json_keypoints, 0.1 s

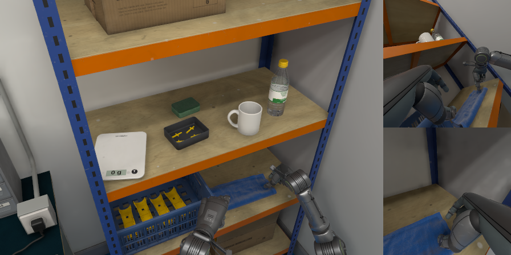R 760 -499 574, 45 28 -85, 56 -83 2, 28, tips 18 24 148, 18 88 149, 8 52 88, -12 48 79, -26 47 71. L 624 -179 713, 46 -54 -70, -45 54 -71, 25, tips 18 -26 148, 18 -86 149, 7 -52 89, -12 -48 79, -25 -46 71. Camera -6 252 1682, 71 -34 -62, -45 -89 -2
{"right": {"points": [706.7, -532.2, 676.2, 747.1, -479.2, 573.6, 773.7, -518.9, 574.6], "thumb": [17.6, 24.3, 148.0], "index": [18.0, 87.7, 149.2], "middle": [7.8, 52.0, 87.9], "ring": [-12.1, 48.1, 78.7], "little": [-25.6, 46.6, 70.6]}, "left": {"points": [569.1, -113.3, 796.8, 614.2, -166.5, 696.5, 634.6, -190.6, 728.7], "thumb": [17.9, -26.0, 147.8], "index": [18.1, -85.8, 149.2], "middle": [7.4, -52.0, 88.6], "ring": [-11.6, -47.9, 78.7], "little": [-25.1, -46.3, 70.5]}}

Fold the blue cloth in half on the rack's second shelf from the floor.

{"right": {"points": [724.1, -527.0, 704.8, 751.4, -476.4, 596.8, 783.1, -512.0, 598.6], "thumb": [17.5, 24.0, 148.0], "index": [17.6, 88.2, 148.8], "middle": [7.7, 52.1, 87.4], "ring": [-12.1, 48.2, 78.9], "little": [-24.7, 47.0, 70.4]}, "left": {"points": [569.0, -113.2, 796.9, 614.2, -166.4, 696.7, 634.5, -190.4, 728.7], "thumb": [17.8, -26.1, 147.8], "index": [17.5, -85.9, 149.7], "middle": [7.4, -52.2, 88.8], "ring": [-11.7, -47.9, 78.6], "little": [-24.7, -46.3, 70.7]}}
